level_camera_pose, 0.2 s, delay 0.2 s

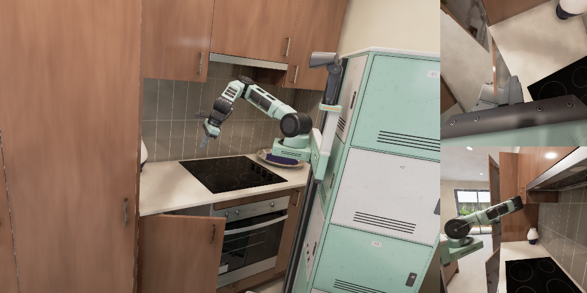R -40 393 1268, -34 93 9, -30 -20 93, 0. Camera 1618, 3 29 96, 99 -12 0
R490598567466593509470480593000

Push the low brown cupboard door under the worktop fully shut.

R491623557467593514475476594000
